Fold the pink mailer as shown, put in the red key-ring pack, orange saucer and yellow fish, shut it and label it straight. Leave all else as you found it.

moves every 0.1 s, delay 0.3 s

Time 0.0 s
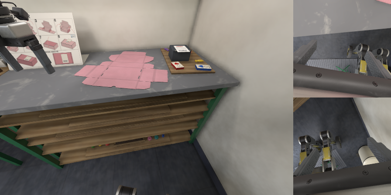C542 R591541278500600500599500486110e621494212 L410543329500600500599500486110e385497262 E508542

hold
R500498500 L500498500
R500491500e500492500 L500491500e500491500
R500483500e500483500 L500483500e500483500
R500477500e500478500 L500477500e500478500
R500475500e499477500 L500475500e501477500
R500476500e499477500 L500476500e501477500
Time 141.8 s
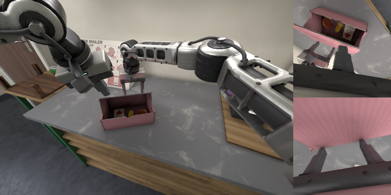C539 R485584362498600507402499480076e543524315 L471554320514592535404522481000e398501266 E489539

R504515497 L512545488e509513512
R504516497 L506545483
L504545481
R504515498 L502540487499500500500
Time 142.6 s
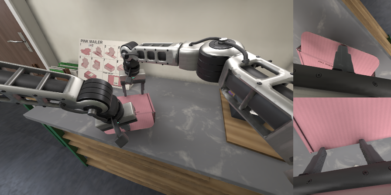C539 R485585361498600508402500480076e544524315 L484587311516594530404523481000e408513280 E489539

R504514498 L499507502
R504513498 L498494507
R504512498 L498486510
R504511498 L497480516
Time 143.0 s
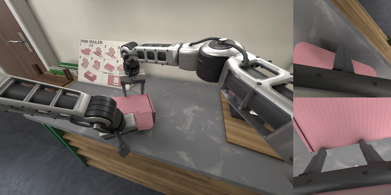C539 R485585361498600509402500480076e544524315 L484598310516594529404523481000e409519282 E489539

R504510498 L496477520
R504509499 L496476522
R504509499 L495477522
R504509499 L496480522
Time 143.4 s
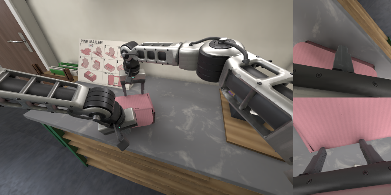C539 R485585361498600509402500480076e544524315 L484594312516594528404522481000e409517281 E489539

R503509499 L496486520
L496492517
L497496515
L497498511
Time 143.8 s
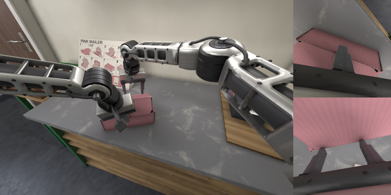C539 R485584362498600508402499480076e544524315 L482585320516594529404522481000e408513280 E489539

hold
hold
L499498503
hold
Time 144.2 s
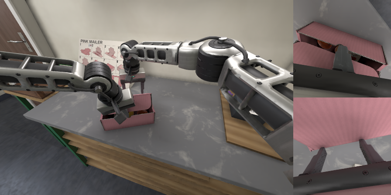C539 R485584362498600508402499480076e544523315 L481584324516594529404522481000e408514280 E489539

L498499505
L497501506
L497506506
L498511504e501502501
L499512503
R504509499 L499514502
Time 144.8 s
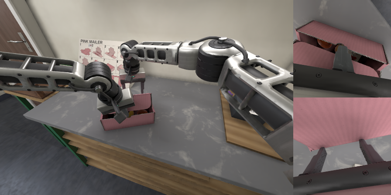C539 R485584362498600508402499480076e544524315 L481584325517594529404523481000e408514280 E489539

R503502499 L499514502
R504493498498500500500
R508477491497500505500
R512464485496500511460
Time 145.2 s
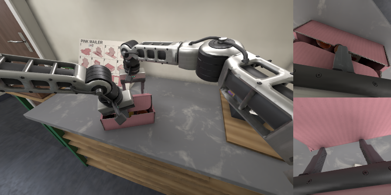C539 R485584362498600508402499480076e544524315 L481586326517594531404523482000e408514281 E489539

R512471481493500518460
R510486480492500522460
R506504486494500516460
R503517493e516508499
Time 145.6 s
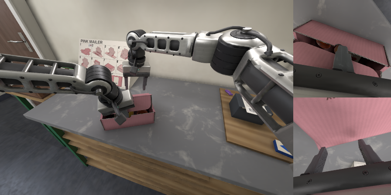C539 R488573357487599504403488480055e553519315 L480586326516594531404523481000e408514281 E489539

R500520496
R501516497
R501515496
R501519495 L499511501
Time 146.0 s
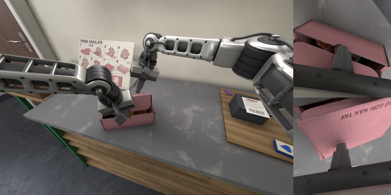C539 R491575351469595497407469482000e569523315 L481586325516594531404523481000e408514281 E489539

R501515498 L500502500
R501508500 L500490497
R501509500 L502480488
R501512498 L504473477
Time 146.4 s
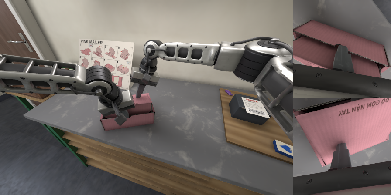C539 R491579349469595497407469482000e570524314 L480586325516594530404523481000e408514281 E489539

R501513498 L506471469
R500513499 L506473469
R500511500 L503484480
R500507500 L501495493
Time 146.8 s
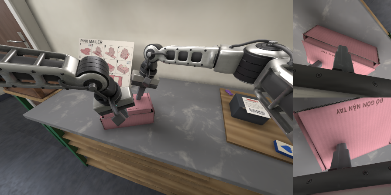C539 R491582348469595497407469482000e571525314 L482579319516594529404522481000e407510278 E489539

L500500500
hold
hold
R500499500
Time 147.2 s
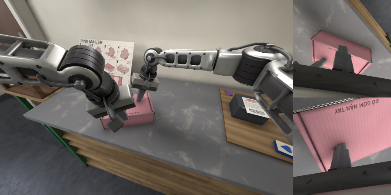C539 R491585348469595497407469482000e571527314 L483571310516594530404522481000e406505275 E489539

R502491500500500499538
R511473498503498498500
R524460495505495496500
R541466492508492494500
R553481489510490491500
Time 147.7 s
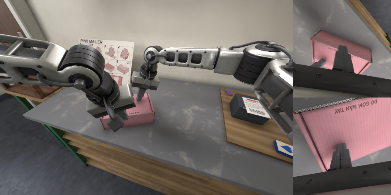C539 R491584348469595497407469482000e571526314 L483571310516594529404522481000e406505275 E489539

R560489487512489490500
R560490487512488489500 L498500503500500500526
R560491487511488489500e543494471 L485498519497501503500e497500498
R560492487511488488500 L471497536493501505500
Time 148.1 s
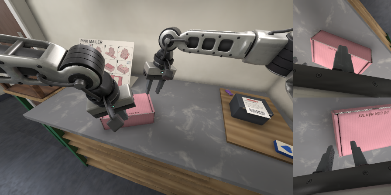C539 R510570344479597507407483467038e584518309 L483571310516594529404522481000e406505275 E489539

R561492487510488488500 L464496544491502506500
R561492488510488487500 L463497544491502506500
R561493488510489487500 L464496544491502506500
R561494487509489486500 L464496544492502506500
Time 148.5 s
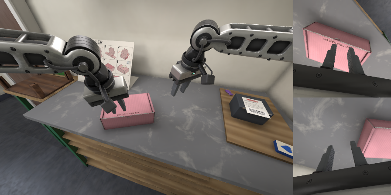C539 R536566338492597522414505449038e603516296 L475570321512597523403517481026e405506275 E489539

R560496487508489486500 L464495544492502507500
R559498487508489486506 L466496541492501506500
R560500488508490486500 L478497526495501504500
R560503487508490485500 L492499510
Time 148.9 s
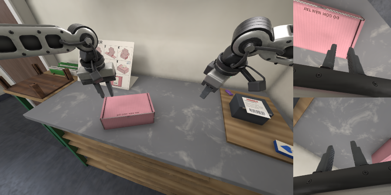C539 R562563333505593536427528438038e619522279 L459569340504599509402506482026e409510279 E489539

R560506486508490485500e509534441
R560508487507490485500e503536439
R559511487507490484500e495534439
R556512487506491484500e491526440
